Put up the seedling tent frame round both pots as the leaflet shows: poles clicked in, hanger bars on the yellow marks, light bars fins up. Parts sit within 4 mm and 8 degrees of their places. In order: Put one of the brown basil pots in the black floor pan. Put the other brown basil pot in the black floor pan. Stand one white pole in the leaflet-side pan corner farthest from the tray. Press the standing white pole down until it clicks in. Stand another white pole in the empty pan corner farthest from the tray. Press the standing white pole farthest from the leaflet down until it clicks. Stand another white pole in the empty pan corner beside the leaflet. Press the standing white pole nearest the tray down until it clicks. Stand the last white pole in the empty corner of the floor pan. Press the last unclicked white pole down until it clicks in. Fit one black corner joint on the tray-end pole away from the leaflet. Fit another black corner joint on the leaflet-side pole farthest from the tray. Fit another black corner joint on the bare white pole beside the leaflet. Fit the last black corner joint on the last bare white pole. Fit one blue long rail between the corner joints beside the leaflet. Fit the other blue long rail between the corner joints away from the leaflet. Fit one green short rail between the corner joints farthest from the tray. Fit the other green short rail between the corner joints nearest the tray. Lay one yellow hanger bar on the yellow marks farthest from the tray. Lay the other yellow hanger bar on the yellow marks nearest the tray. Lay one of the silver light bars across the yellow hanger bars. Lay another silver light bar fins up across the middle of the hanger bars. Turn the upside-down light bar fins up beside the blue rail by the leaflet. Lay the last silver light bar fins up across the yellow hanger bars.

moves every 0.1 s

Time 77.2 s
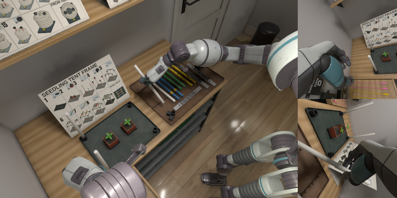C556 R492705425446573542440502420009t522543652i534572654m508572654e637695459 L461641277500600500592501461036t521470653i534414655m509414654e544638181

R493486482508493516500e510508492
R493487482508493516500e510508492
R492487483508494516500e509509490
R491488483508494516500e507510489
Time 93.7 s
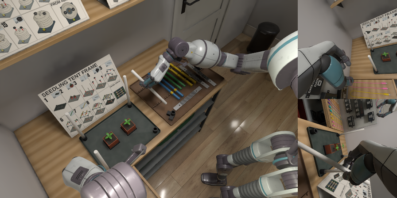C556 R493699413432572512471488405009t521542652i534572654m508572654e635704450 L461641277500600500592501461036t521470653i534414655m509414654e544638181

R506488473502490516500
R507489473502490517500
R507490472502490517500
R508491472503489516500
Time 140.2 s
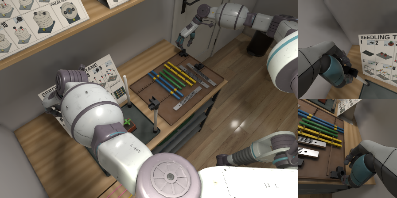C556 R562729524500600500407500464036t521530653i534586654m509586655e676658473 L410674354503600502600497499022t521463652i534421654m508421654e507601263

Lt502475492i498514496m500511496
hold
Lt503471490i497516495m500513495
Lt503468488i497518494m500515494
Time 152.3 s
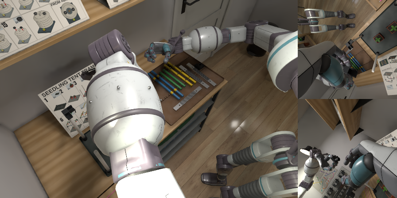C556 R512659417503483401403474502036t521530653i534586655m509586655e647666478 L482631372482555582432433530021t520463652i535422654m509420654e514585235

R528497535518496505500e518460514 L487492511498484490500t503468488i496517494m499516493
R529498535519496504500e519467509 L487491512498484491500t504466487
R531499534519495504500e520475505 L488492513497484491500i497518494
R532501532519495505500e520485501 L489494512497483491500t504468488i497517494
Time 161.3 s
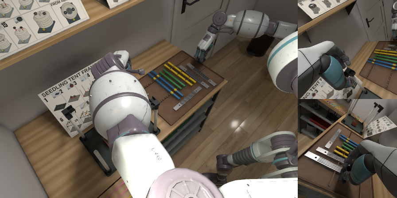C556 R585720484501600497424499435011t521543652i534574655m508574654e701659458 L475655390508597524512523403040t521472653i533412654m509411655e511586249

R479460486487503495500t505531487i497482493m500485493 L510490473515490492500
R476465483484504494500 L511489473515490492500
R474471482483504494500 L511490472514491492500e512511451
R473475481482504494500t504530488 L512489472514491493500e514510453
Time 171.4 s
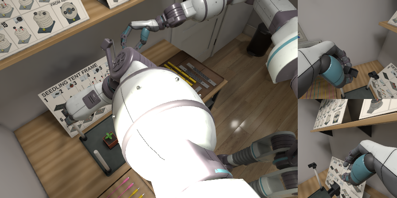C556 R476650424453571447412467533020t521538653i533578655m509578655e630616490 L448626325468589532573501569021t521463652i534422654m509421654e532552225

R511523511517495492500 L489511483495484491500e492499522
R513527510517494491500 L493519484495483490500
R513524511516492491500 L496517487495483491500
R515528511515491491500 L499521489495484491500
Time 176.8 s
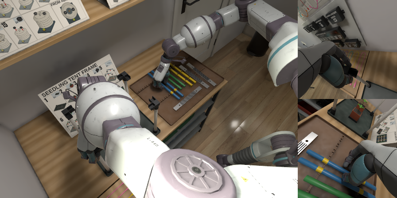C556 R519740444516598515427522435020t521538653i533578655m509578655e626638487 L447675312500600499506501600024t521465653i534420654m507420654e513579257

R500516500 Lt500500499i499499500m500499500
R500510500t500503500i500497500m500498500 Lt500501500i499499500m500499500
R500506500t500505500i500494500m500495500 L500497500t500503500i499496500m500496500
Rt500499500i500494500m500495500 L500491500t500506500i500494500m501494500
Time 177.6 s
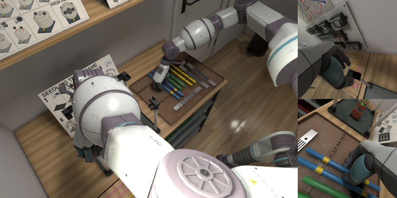C556 R519744444516598514427521435011t521541654i534572655m509573654e626641487 L447666312500600499506501600037t521471654i534413655m508413654e514575256

Rt505539483i497481492m499483491 L500493501i500501500
hold
hold
hold
R501495500 L502497496500501500500e503493497
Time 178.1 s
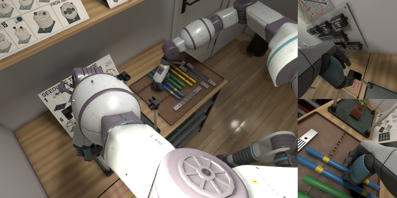C556 R519744444516598515427521435009t522543653i535572655m511573654e626641487 L447665312500600499506501600036t521470654i534414655m509414654e514574256

R501489500 L503495492500504500500
R500481500 L504491489500509500500
R500476498 L506492487500513500500
R500466496500501500500 L505492487500516500500
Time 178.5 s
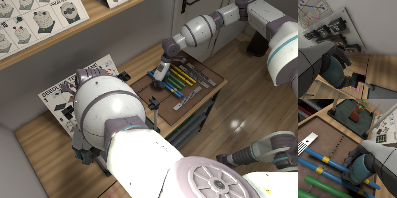C556 R519739444516598515427521435009t522543653i535572655m511573654e627636488 L448662309500600499515501599036t521470654i534414655m509414654e517570250

R501459494500503500500 L504493489500518500500
R502454489500506500500 L504494490500518500500
R502452484500509500500 L504494489501518500500e511488474
R501451480500511499500 L504493489501519500500
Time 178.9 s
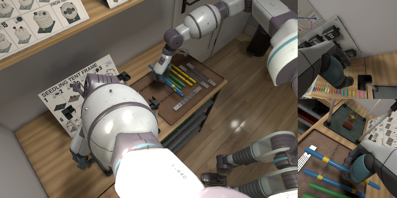C556 R520718440516598514422521441009t522543653i535572655m511573654e629624490 L450659304500600499542501591036t521470654i534414655m509414654e520565239

R501451478500514499500 L504492489500519500500
R500453477500515500500 L504494489500518500500
R499453475499515500500 L504493489500518500500
R497454473499516500500 L504494490500518500500e513495471
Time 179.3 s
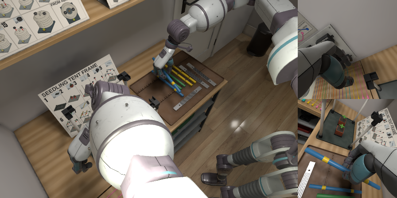C556 R520698430519598509412521458009t522543653i535572655m511573654e630617490 L452656299500600499565501576036t521470654i534414655m509414654e525562228

R495455472500516499500 L504493490501518500500e514494473
R494456471500516499500 L504493490501518500500
R491457470500515500500 L504492489501519500500
R489459469500515500500 L504493489500519500500
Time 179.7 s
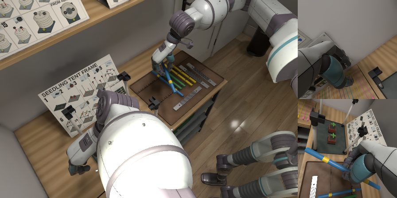C556 R518679417520598504404521479009t522543653i535572655m511573654e624628489 L454653295499600499583501555036t521470654i534414655m509414654e531560216

R486460468500516499500e448549485 L504494489500518500500
R483461467500516499500 L503494490501518500500
R480463465501515499500 L503494489501518499500e517502471
R476467464501515499500 L503493488501518499500e517504472
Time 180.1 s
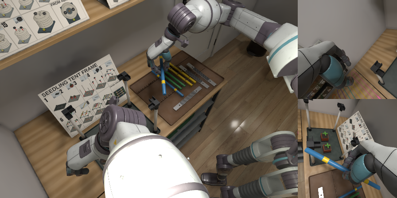C556 R511663403521598498402521502009t522543653i535572655m511573654e600646481 L456650291499600499595501531036t521470654i534414655m509414654e538562204

R471469465501515499500 L504493489501518500500e518504471
R466473466501515499500t506537484i495481492 L504493489501519500500
R463480466500515499500e433504461 L504495489500519500500
R458485469500515500500e444485469 L503492489501518500500
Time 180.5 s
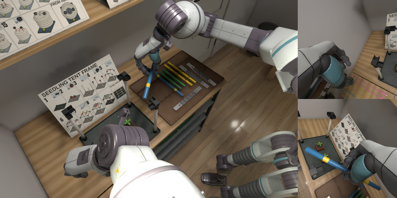C556 R498651389521597493405522524009t522543653i534572655m511573654e571651466 L457648286499600499600501504036t521470654i534414655m509414654e545564193

R455490472501515500500e454469477 L504492490501518500500
R453497476501515500500e462463482 L505495489501518500500
R451501480500516501500e467462483 L505493489501518500500
R450508485500516501500e472463484 L504493488501517499500
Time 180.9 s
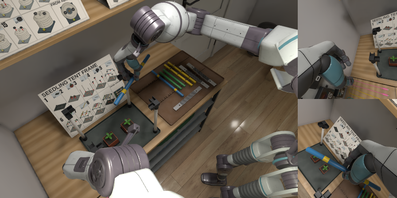C556 R479649378520597489413523545009t522543653i534572655m511573654e553637457 L459644282499600499597501477036t521470654i534414655m509414654e552568183

R449513489500516500500e475464484 L504493488501515499500
R448516494500515501500e478465483 L504492489501511500500
R449520498500515501500e480470483 L504494490500506500500
R451523503500513501500e481484481
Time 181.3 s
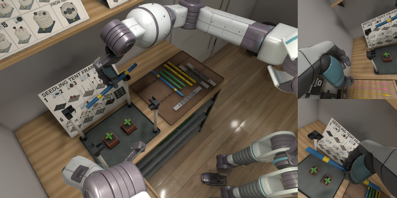C556 R457655375517597485426523563009t522543653i534572655m511573654e543623450 L461641277499600500592501461036t521470654i534414655m509414654e557571177

R453525507500511501500e483499480 L501498499
R457526512500507501500e487507483
R463524515500504501500e491508488
R477520512500502501500e496507494
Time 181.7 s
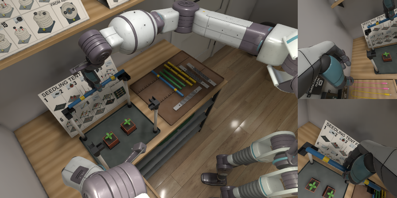C556 R441663378516597483434523571009t522543653i534572655m511573654e537623442 L461641277499600499592501461036t521470654i534414655m509414654e557571177

R490515506 L501500500
R498508502
R500505501500500501500
hold
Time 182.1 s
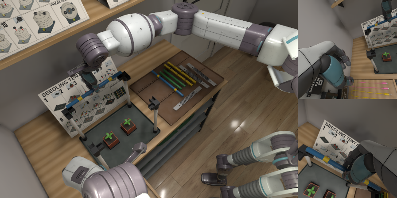C556 R437668381515597483434523572009t522543653i534572655m511573654e537625442 L461641277499600500592501461036t521470654i534414655m509414654e557571177

L499500500500501500500
R500501500
hold
hold
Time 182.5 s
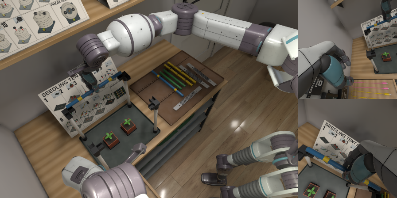C556 R437668381514597483434523572009t522543653i534572655m511573654e537625442 L461641277499600500592501460036t521470654i534414655m509414654e557571177

R501501500500500501500
R501503501499499501500
R501504501
R500504501
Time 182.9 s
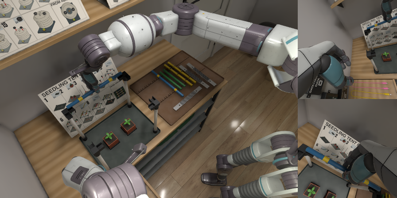C556 R437669381514597482433523571009t522543653i534572655m511573654e538626443 L461641277499600500592501461036t521470654i534414655m509414654e557571177

R500504500
R500505500
R500505500
R500505500
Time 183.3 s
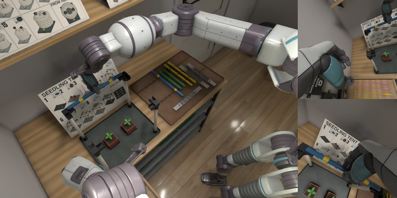C556 R437671381514597482433523571009t522543653i534572655m511573654e538627443 L461641277499600500592501461036t521470654i534414655m509414654e557571177

R500505500
R500505500
R500505500
R500505500
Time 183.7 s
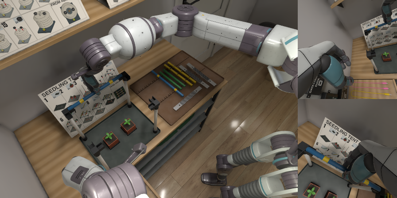C556 R437673381514597482433523571009t522543653i534572655m511572654e538628443 L461641277499600500592501461036t521470654i534414655m509414654e557571177

R500505500
R500504500
R500502500
hold
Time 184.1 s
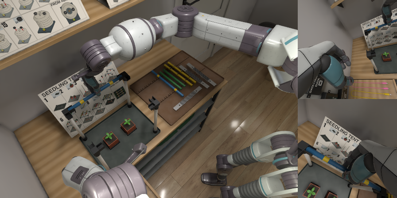C556 R437675381514597482433522571009t522543653i534572655m511572654e538629443 L461641277499600500592501461036t521470654i534414655m509414654e557571177

R500502500
hold
R500500500
hold
hold
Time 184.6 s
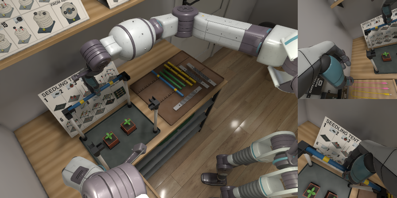C556 R437675381514597482433523571009t522543653i534572655m511572654e538629443 L461641277499600500592501461036t521470654i534414655m509414654e557571177

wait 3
Rt503525491i498487495m498489495
Rt501506498i500497499m499497499
Rt500499500i500501500m500501500
hold
Ri499501500m501501500
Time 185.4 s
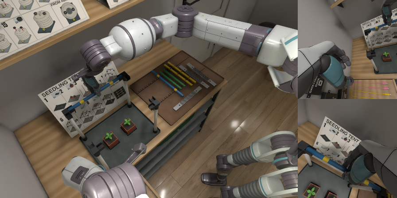C556 R437675381514597482433523571013t522540653i534574655m510574654e538629443 L461641277499600500592501461036t521470654i534414655m509414654e557571177

Rt500500499m500501500
Rt500497500i500504500m500504500
Rt500494500i500507500m499507500
Rt499495500i500506499m499505500
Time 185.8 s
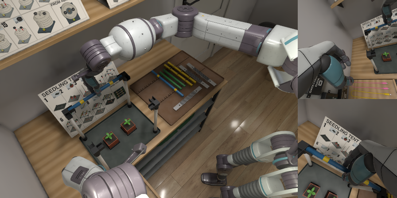C556 R437675381514597482433523571019t522538653i534577655m510578654e538629443 L461641277499600500592501461036t521470654i534414655m509414654e557571177

Rt499498500i500503500m499502500
R500498500
R500493500i500499500
R501486500t500502500i500498500m500498500
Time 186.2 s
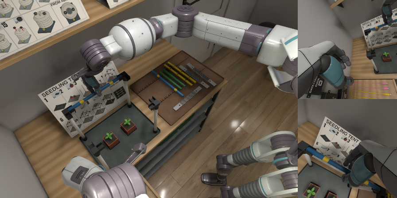C556 R437674381514597482434523571024t521536653i533581655m509580654e538628443 L461641277499600500592501461036t521470654i534414655m509414654e557571177

R505481499t500504499i500498499
R512479500500499500500t500501500i500499500m499500500
R525478508500497500500t500503500i500498500m499499500
R537479517500493500500t501508498i500496499m499496498
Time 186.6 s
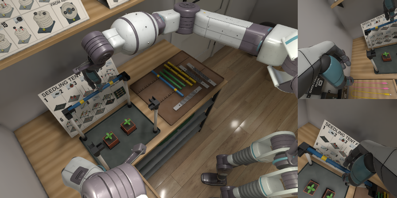C556 R442665382514598482432522570021t521538653i533579655m509579654e541625446 L461641276499600500592501461036t521470654i534414655m509414654e557571177

R544484526500489500500t500499500i501500500m501500500e536492540
R545489531500485500500t500498500i500501500m501501500
R545494534500482499500
R544499534500481499500
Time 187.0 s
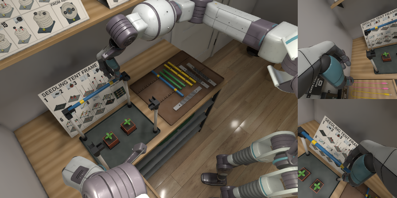C556 R461660394516598486419521555019t522539653i534578654m509578654e557623463 L461641277499600500592501461036t521470654i534414655m509414654e557571177

R543505534499480499500
R542509534499480499500
R542513535500481499500e558496531
R541517535500481499500
